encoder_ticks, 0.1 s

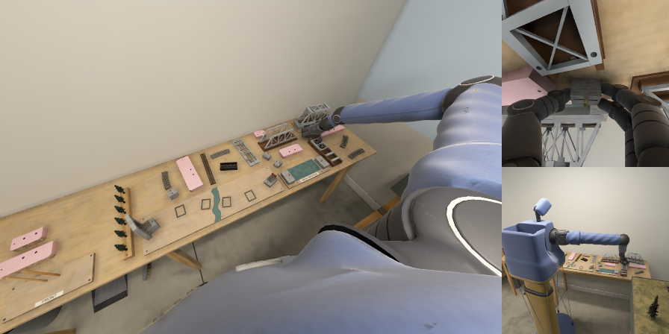R joints 84 69 -122 81 -19 -14 25, 839 -755 30, 58 -14 -80, 25 97 1, 42, tips 0 -32 176, 15 32 178, -15 32 178. Torso joints 914. Base. Head -21 52. Camera 127 -38 836, 57 -21 -79, -36 -93 0
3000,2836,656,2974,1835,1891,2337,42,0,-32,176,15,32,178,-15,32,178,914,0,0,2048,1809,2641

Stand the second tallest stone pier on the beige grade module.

3021,2853,668,2996,1805,1884,2333,27,0,-10,169,15,14,172,-15,13,173,914,0,0,2048,1810,2641
